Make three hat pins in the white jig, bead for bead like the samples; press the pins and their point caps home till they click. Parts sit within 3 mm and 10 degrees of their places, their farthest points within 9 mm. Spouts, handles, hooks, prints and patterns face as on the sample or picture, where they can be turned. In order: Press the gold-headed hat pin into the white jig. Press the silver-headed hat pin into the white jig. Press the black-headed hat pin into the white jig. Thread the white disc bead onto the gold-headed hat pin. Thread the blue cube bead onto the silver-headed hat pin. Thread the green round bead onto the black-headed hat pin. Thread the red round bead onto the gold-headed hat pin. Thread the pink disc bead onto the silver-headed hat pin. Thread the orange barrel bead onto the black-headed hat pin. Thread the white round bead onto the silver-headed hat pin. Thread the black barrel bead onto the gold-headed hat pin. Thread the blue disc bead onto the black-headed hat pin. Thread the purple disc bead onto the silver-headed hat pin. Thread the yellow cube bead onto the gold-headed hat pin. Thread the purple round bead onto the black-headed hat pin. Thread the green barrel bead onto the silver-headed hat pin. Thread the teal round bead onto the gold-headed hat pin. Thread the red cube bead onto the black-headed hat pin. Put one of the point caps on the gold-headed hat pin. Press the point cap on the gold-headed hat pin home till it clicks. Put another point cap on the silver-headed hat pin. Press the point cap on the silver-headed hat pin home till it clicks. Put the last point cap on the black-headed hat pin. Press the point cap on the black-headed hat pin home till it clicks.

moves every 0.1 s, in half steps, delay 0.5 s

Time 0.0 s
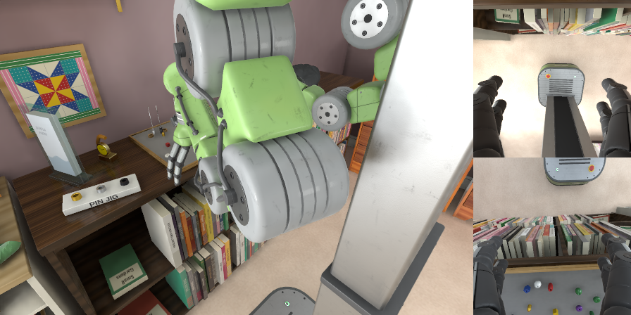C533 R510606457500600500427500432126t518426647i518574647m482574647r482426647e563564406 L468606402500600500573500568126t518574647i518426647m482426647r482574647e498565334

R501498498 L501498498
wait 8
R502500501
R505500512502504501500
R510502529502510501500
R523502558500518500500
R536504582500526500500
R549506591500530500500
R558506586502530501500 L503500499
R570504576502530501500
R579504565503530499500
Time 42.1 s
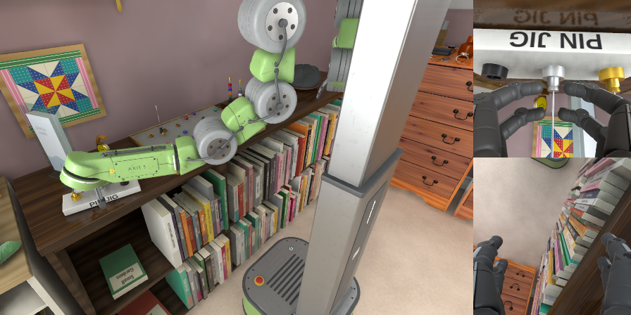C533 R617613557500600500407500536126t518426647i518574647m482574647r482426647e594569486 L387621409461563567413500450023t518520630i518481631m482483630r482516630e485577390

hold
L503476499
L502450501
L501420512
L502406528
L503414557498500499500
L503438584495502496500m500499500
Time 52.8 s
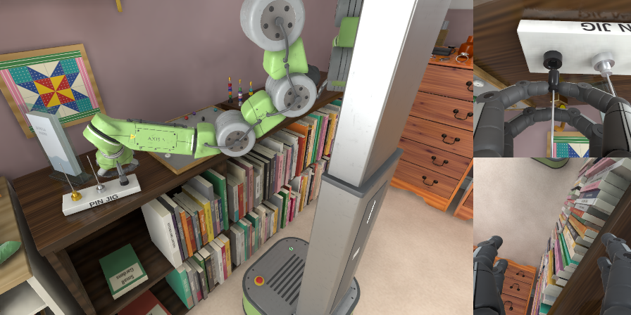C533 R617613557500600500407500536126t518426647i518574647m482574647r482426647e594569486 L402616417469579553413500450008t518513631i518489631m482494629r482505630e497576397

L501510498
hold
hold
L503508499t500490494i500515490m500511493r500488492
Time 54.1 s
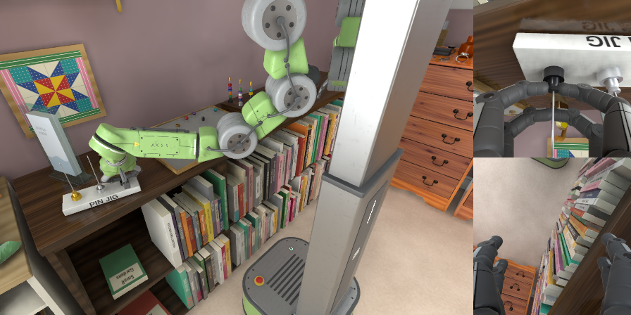C533 R617614557500600500407500536126t518426647i518574647m482574647r482426647e594569486 L403623418468578553414499450008t517513630i518489630m482495629r482505629e498578397

L504498497
L504494497
L504492497
hold
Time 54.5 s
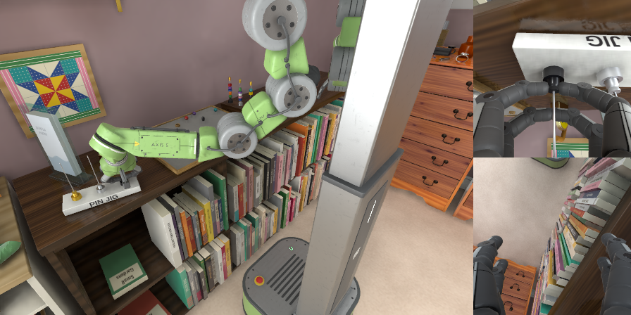C533 R617614558500600500407500536126t518426647i518574647m482574647r482426647e594569486 L403622418468579553413499450008t518513630i518489630m482495629r482505629e498578397

Lt499478482i500532472
L503494499500500500500
Lt500483487i500526480m500522484r500478483
L501496498t502492496i500510495m500509496r500491496
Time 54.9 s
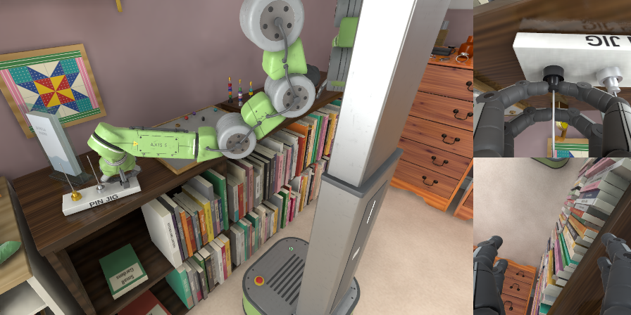C533 R616613557501600500407500536126t518426647i518574647m482574647r482426647e594569486 L403622418469579553413500450008t519512631i518489631m482495629r482505629e498578397

L501498498t502502500i500497500m500498500r500502500
Lt501504500i500496500m500497500r500503500
Lt500505499i500495499m500496499r500504499
Lt500504500i500495500m500495500r500505500
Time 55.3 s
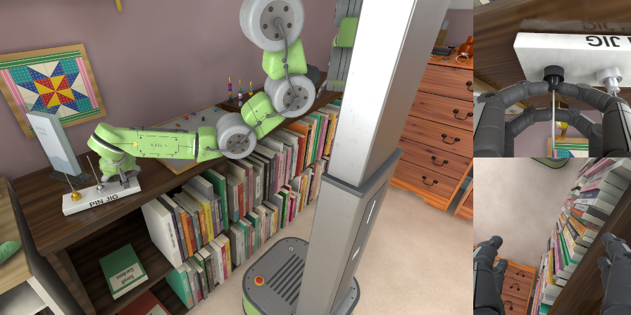C533 R616613557501600500407500536126t518426647i518574647m482574647r482426647e594569486 L403622418469579554413500450007t517512631i518490631m482495629r482505629e498577397

Lt500505500i500494500m500490501r500511501
Lt500502500i500496500
Lt500501499m500493501
Li500499499
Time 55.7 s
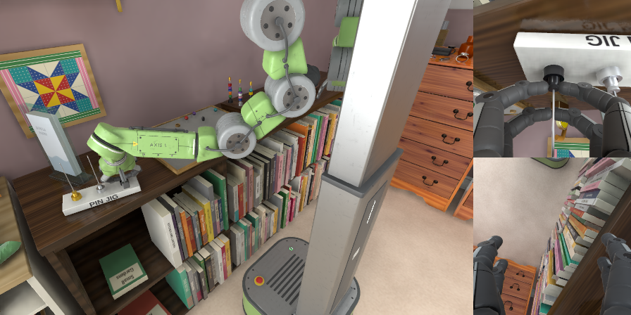C533 R617613557500600500407500536126t518426647i518574647m482574647r482426647e594569486 L403622417469579554413500450012t518515632i518487632m482492629r482507630e498577397

hold
hold
Lt500499500
hold
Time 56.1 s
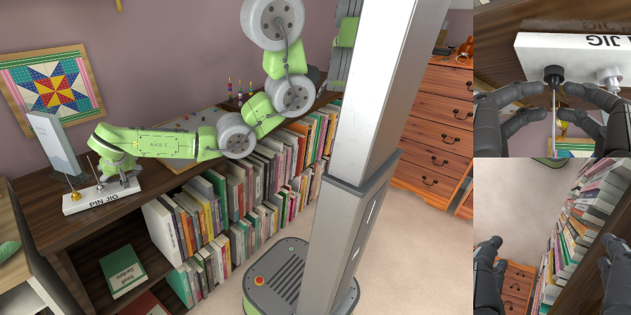C533 R617613557500600500407500536126t518426647i518574647m482574647r482426647e594569486 L403622418469579553413500450022t518520631i518481631m482483630r482517630e498577397

hold
L503476499
L503450499
L500422509
L503410521500502500500t500501500m500499500r500501500
L504422533496514500500
L506450543492526498500i500499500
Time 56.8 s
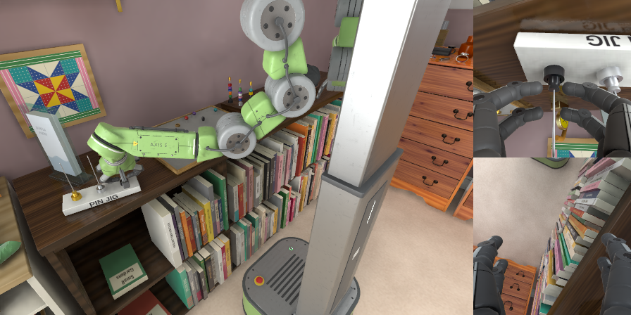C533 R617613557500600500407500536126t518426647i518574647m482574647r482426647e594569486 L403622418469579553413500450022t518519631i518481631m482481630r482519631e498577397

L505476554490534497500r500501500
L505490558489536499500t500501500m500499500r500501500
L510496563489538499500i500499500r500501500
L516500563489538499500t500501500i500499500m500499500r500501500
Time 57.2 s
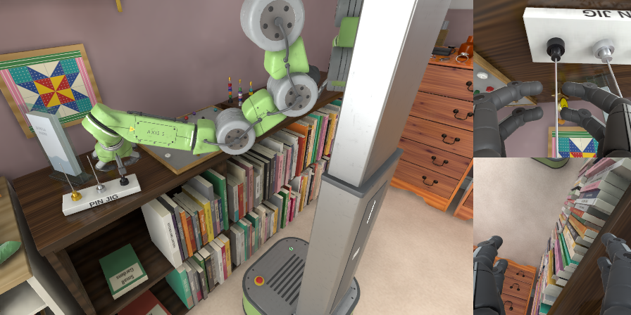C533 R617613557500600500407500536126t518426647i518574647m482574647r482426647e594569486 L403606420469579553413499451022t518519631i518481631m482481630r482519631e496572397

L522502564489538499500t500501500m500499500r500501500
L528504561488536501500t500501500i500499500m500499500r500501500
L536504558488536501500t500501500i500499500m500499500r500501500
L543504554489536499500t500501500i500498500m500498500r500502500
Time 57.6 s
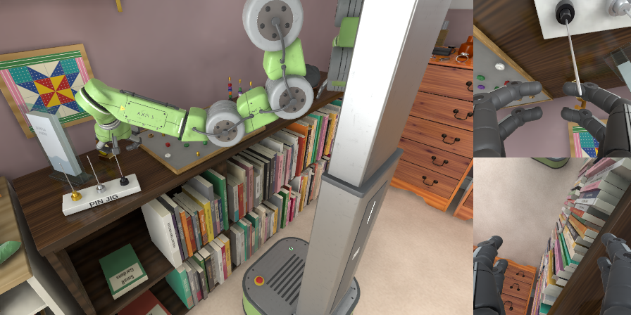C533 R617613557500600500407500536126t518426647i518574647m482574647r482426647e594569486 L404602432483583553404497473024t518520631i518480631m482480631r482520631e489569400

L550502549489538499500t500501500i500499500r500501500
L553504542489538499500t500501500i500499500r500501500
L554508535489536499500t500501500
L552512530489536499500t500502500i500499500m500499500r500501500
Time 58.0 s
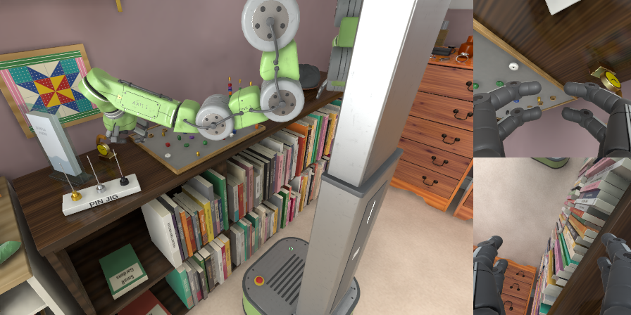C533 R617613557500600500407500536126t518426647i518574647m482574647r482426647e594569486 L410603445496588548400496499026t518521631i518479631m482479631r482521631e486567405

L548522526489538499500t500501500
L540534522489536499500
L533554518494522499500
L526572515
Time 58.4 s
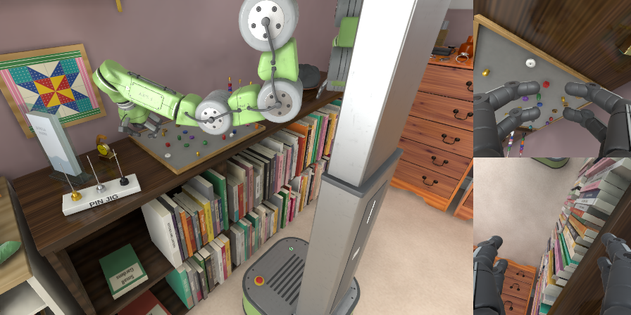C533 R617613557500600500407500536126t518426647i518574647m482574647r482426647e594569486 L420604454508591540403497526028t518522631i518478631m482477631r482522631e487565409

L516568508
L508548502
L503522499
L501508498
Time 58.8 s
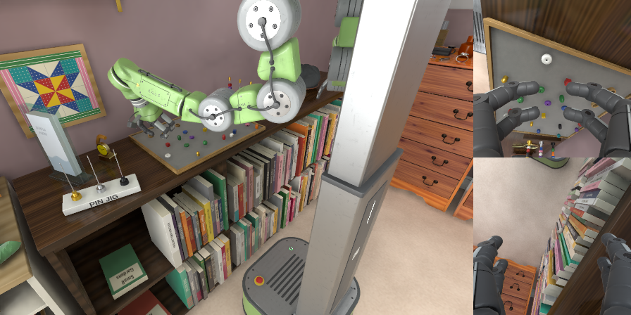C533 R617613557500600500407500536126t518426647i518574647m482574647r482426647e594569486 L429610459517594530413500549030t518523631i518477631m482477631r482523631e489567412

hold
hold
L502514496
L504532497
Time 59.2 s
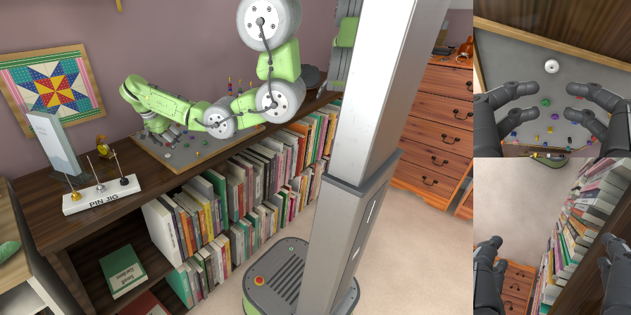C533 R617613557500600500407500536126t518426647i518574647m482574647r482426647e594569486 L432622461518594529413501550030t518523631i518477631m482477631r482523631e491573412

L504540497
L501532498
L501520498
hold
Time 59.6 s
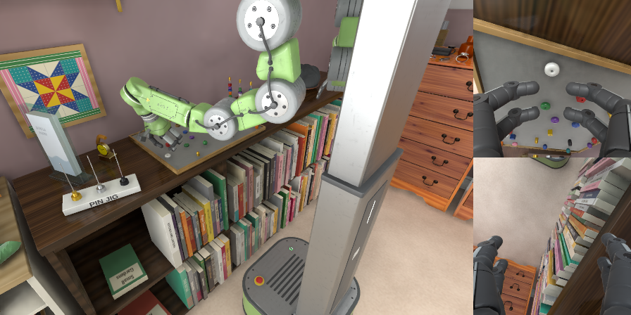C533 R617613557500600500407500536126t518426647i518574647m482574647r482426647e594569486 L432622461518594530413500550030t518523631i518477631m482477631r482523631e491573412

L501500498
Lt500497500i500503500m500503500r500497500
Lt500491500i500509500m500509500r500491500
Lt500491500i500509500m500509500
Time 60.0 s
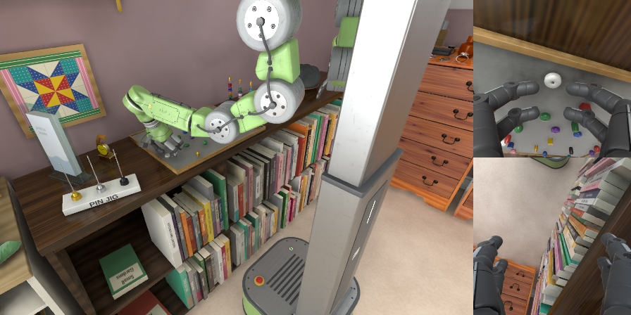C533 R617613557500600500407500536126t518426647i518574647m482574647r482426647e594569486 L432629461518594530413501550030t518523631i518477631m482477631r482523631e492575412

Lt500499499i500503498m500503498r500497498
Lt500504500i500501500m500502500r500498500
Lm500502500r500498500
Lt500500499i500504499m500504499r500496499
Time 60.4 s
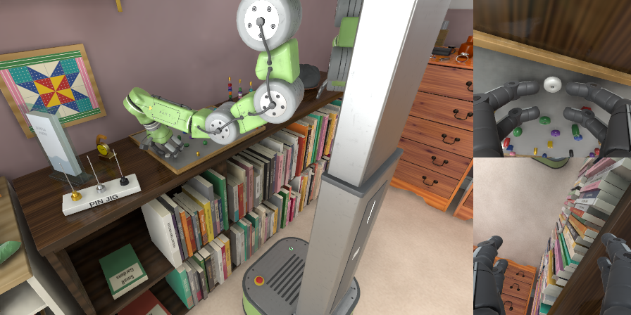C533 R617613557500600500407500536126t518426647i518574647m482574647r482426647e594569486 L432630461517594530413500550024t518520631i518480631m482479631r482520631e492576412

Lt500497500i500502500m500502500r500498500
Lt500494500i500505500m500503500r500497500
Lt500495501
Lt500499499i500503498m500502499r500498499
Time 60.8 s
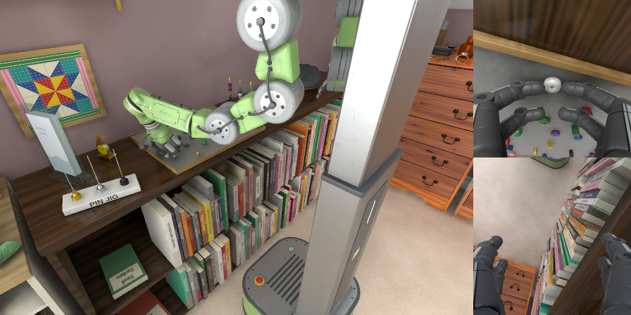C533 R617613557500600500407500536126t518426647i518574647m482574647r482426647e594569486 L432630461518594530413500550020t518520630i518484631m482484630r482515631e492576412

Li500504497
hold
hold
hold
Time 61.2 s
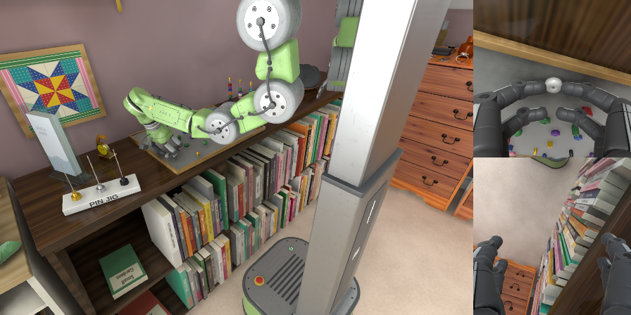C533 R617613557500600500407500536126t518426647i518574647m482574647r482426647e594569486 L432630461517594530413500550016t518517631i518485631m482487630r482512630e492576412

L498478495
L494458490
L483444480500498500500t500497500i500504499m500501500r500498500
L473444469500492500500
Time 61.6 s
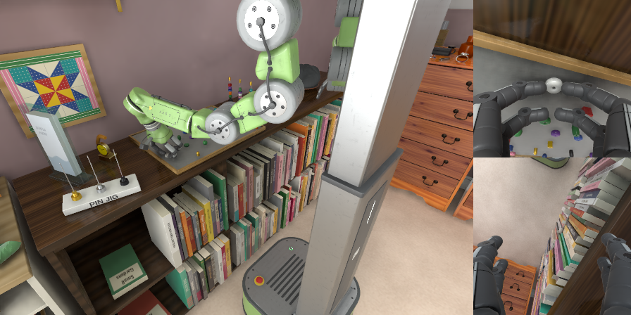C533 R617613557500600500407500536126t518426647i518574647m482574647r482426647e594569486 L432630461517594530413500550016t518518630i518486631m482489629r482511629e492576412

L459442456500482500500t500496499m500502500
L449446444500472500500
L440450435500466500500i500504498
L436454431500464500500
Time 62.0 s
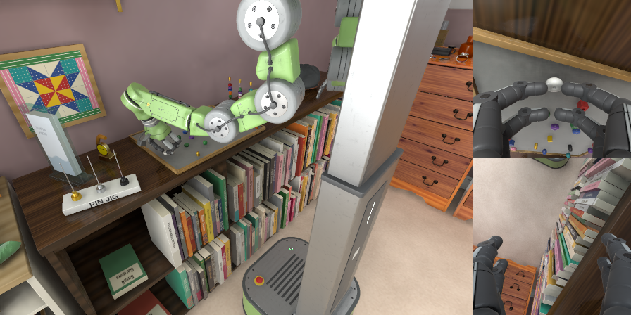C533 R617613557500600500407500536126t518426647i518574647m482574647r482426647e594569486 L431624459517594530413500549015t518517630i518487630m482489629r482511629e491573411

L432454429500464500500
L432454429500462500500
L435456428499462502500
L435456428499460502500
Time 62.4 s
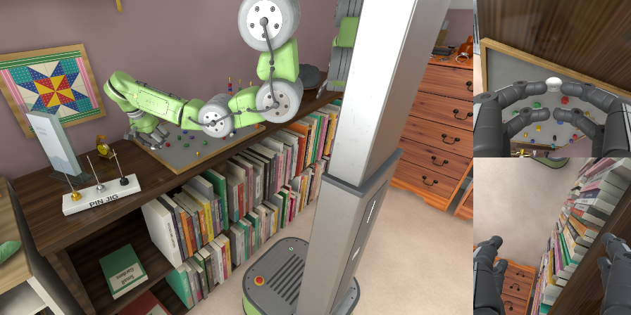C533 R617613557500600500407500536126t518426647i518574647m482574647r482426647e594569486 L420613449512594532406500533014t518517631i518486631m482491629r482509629e486568409

L433454427499460502500
L433454427500462500500
L433456427497462501500
L433456427497462501500
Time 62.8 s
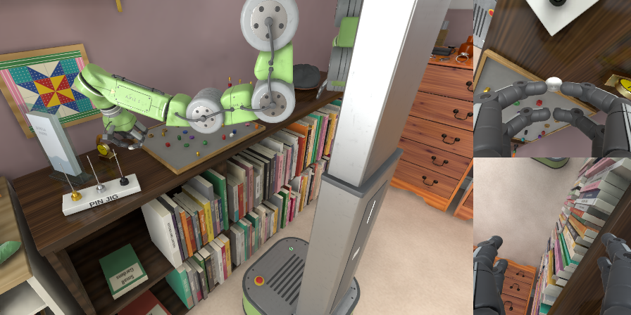C533 R617613557500600500407500536126t518426647i518574647m482574647r482426647e594569486 L408605437504594535401501511014t518517631i518486631m482491629r482509629e481563406

L436456426499462502500
L436460426499466502500
L440472431499470502500
L449486440499474502500
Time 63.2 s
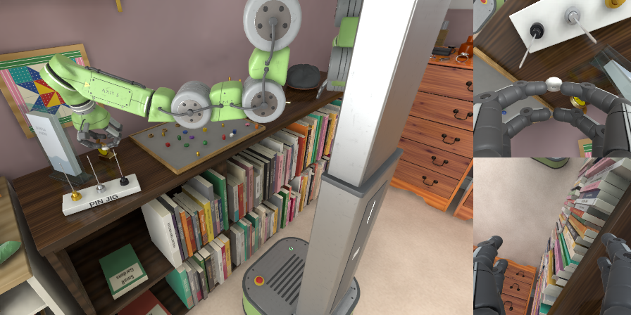C533 R617613557500600500407500536126t518426647i518574647m482574647r482426647e594569486 L394596422495594534401501483014t518517631i518486631m482491629r482509629e473557401

L467506459499484502500
L482520478
L494518490
hold
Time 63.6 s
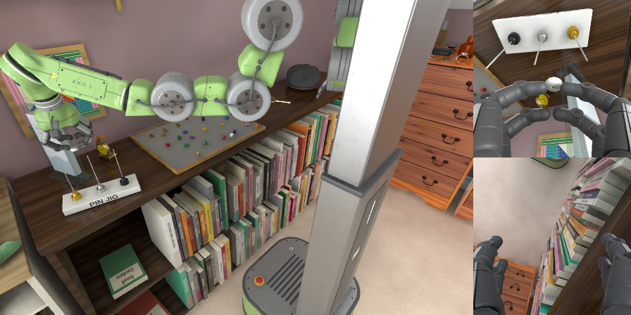C533 R617613557500600500407500536126t518426647i518574647m482574647r482426647e594569486 L378587405486594531410501457014t518517631i518486631m482491629r482509629e461548394

hold
hold
hold
hold
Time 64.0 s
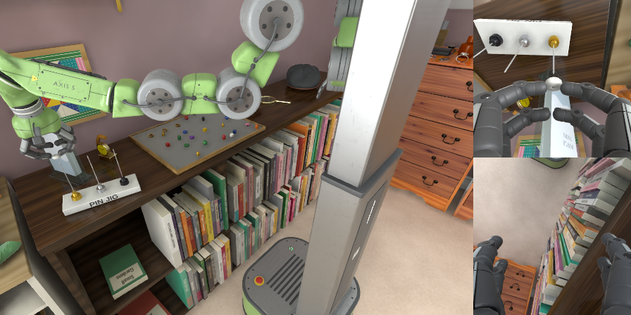C533 R616613557500600500407500536126t518426647i518574647m482574647r482426647e594569486 L372590399484594530413501451014t518517631i518486631m482491629r482509629e457547391

L504498502
hold
hold
hold
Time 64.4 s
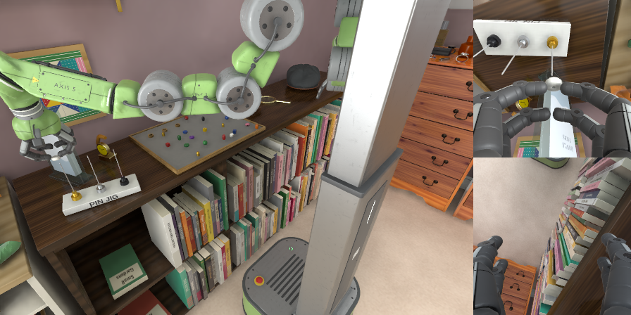C533 R617613557500600500407500536126t518426647i518574647m482574647r482426647e594569486 L372590399483594530413500451014t518517631i518486631m482491629r482509629e458548391

L504506500
L504514500
L504518500
L504514500
L504510500
L503508499
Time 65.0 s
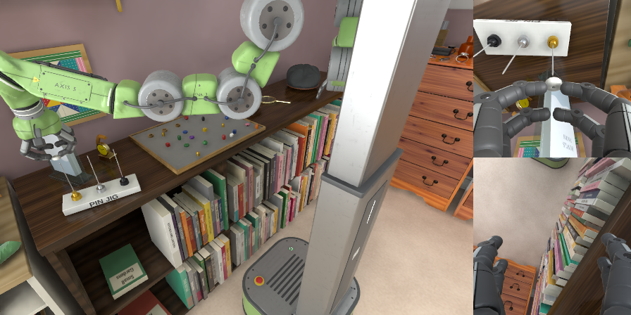C533 R616613557500600500407500536126t518426647i518574647m482574647r482426647e594569486 L372590399483594530413500451014t518517631i518486631m482491629r482509629e458548391

hold
hold
L502498501
hold
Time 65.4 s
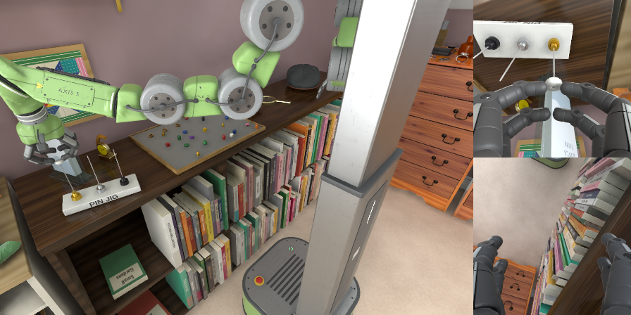C533 R616613557501600500407500536126t518426647i518574647m482574647r482426647e594569486 L373593400483594530413500451014t518517631i518486631m482491629r482509629e458550392

L503502499502500501500
L503518499505500503500
L503540499511500505500
L504566502521500512500
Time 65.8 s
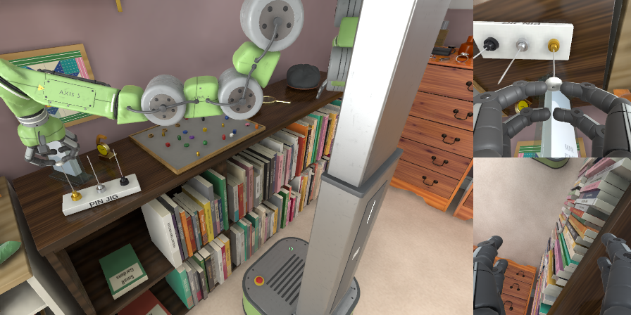C533 R616613557500600500407500536126t518426647i518574647m482574647r482426647e594569486 L373594400483594530413500451014t518517631i518486631m482491629r482509629e459550392

L502578501529500519500
L503576499529498519500
L503564499526498515500
L502548501517500511500
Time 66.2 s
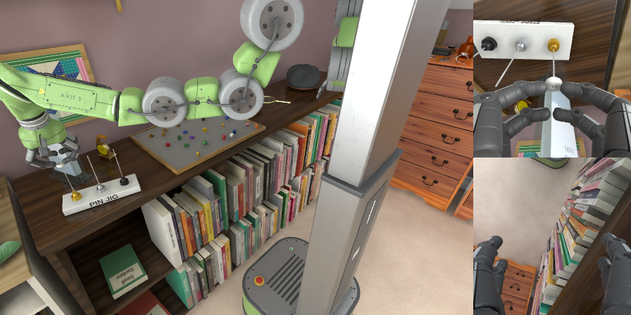C533 R617613557500600500407500536126t518426647i518574647m482574647r482426647e594569486 L373597400482593532413500451014t518517631i518486631m482491629r482509629e459551391

L504536502t500498499i500503498
L502518501t500499500i500501500
Lt500501500i500499500m500499500r500501500
Lt500502500i500498500m500498500r500502500
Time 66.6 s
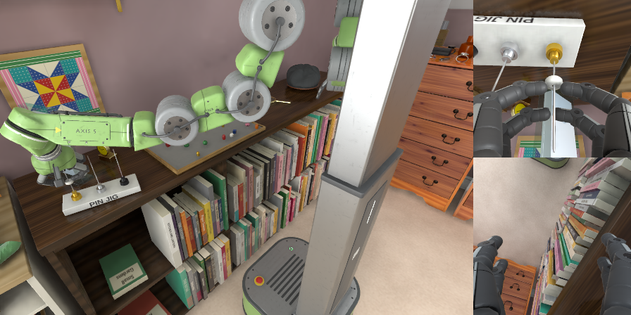C533 R616613557500600500407500536126t518426647i518574647m482574647r482426647e594569486 L372612400473584548413500450014t518517631i518486631m482491629r482509629e464562388

Lt500503500i500497500m500497500r500503500
L503498499t500503500i500497500m500497500r500503500
Lt500506500i500493500m500490501r500510501
Lt500503500m500490501r500510501
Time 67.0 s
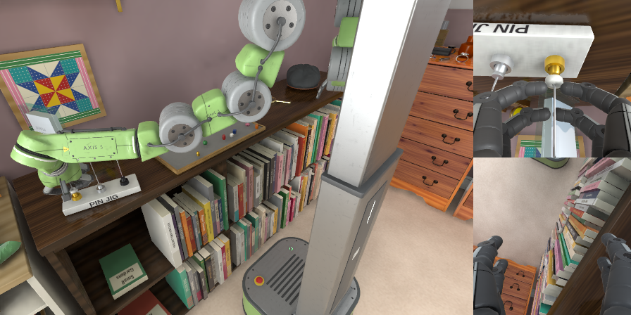C533 R616613557501600500407500536126t518426647i518574647m482574647r482426647e594569486 L372618400470580552413500451014t518517631i518486631m482491629r482509629e466566387

hold
hold
Lr500502500
hold
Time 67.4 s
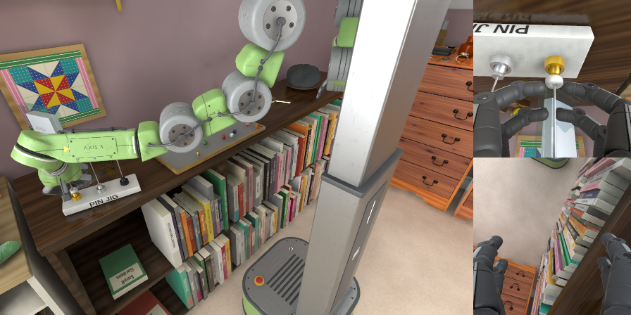C533 R617613557500600500407500536126t518426647i518574647m482574647r482426647e594569486 L372618400470580552413500450020t518520631i518483631m482488629r482512629e466566387

hold
hold
L503474499
L503448499
L503416499
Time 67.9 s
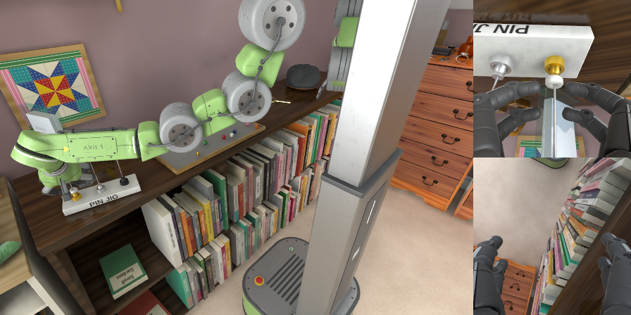C533 R616613557500600500407500536126t518426647i518574647m482574647r482426647e594569486 L372618400470580552413500450029t518523631i518478631m482478630r482522630e466566387

L505398503
L509386509
L519392520
L538416545498508499500
L556446567496514498500t500499499
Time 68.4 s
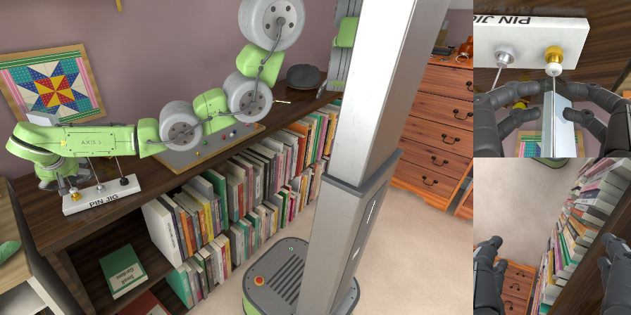C533 R616613557501600500407500536126t518426647i518574647m482574647r482426647e594569486 L373609400470580552413500450029t518523631i518478631m482478630r482522630e466563387

L567482582496516498500
L571508586496516498500t500499500
L575524588496516498500
L576526586496516498500
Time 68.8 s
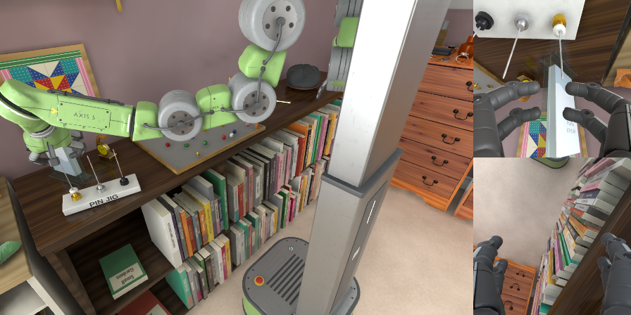C533 R616613557501600500407500536126t518426647i518574647m482574647r482426647e594569486 L375590403470580552413499450029t518523631i518478631m482478630r482522630e467558388

L577528584496518498500
L575528583495518497500i500501499
L578528582495516497500i500501500r500499500
L579526581496516498500
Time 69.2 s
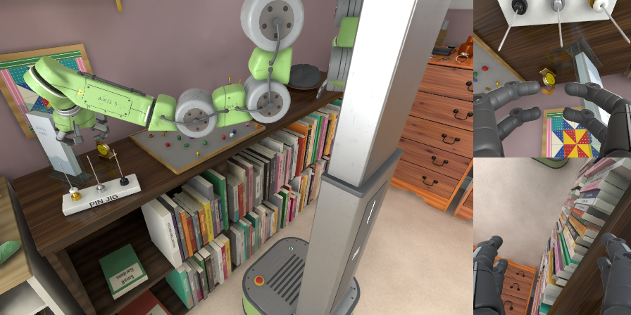C533 R617613557501600500407500536126t518426647i518574647m482574647r482426647e594569486 L390588422476582551408498461028t518522631i518478631m482478630r482522630e478562396

L579526579496516498500
L580528577496516498500
L581528575496516498500t500499500m500501501
L582528573496516498500
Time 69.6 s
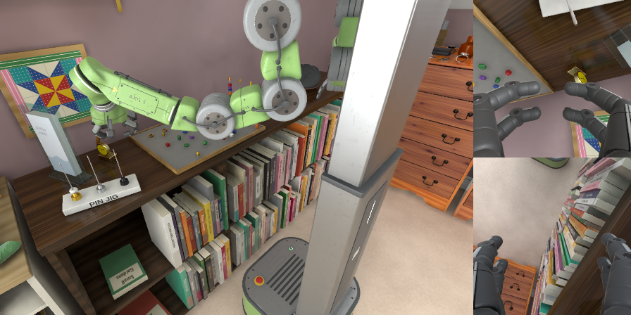C533 R617613557501600500407500536126t518426647i518574647m482574647r482426647e594569486 L404593437482584551405497470027t518521631i518478631m482478630r482522630e487565401

L582526573496516498500m500501500
L583526572496516498500i500501500
L584526570496516498500
L585528568495514497500
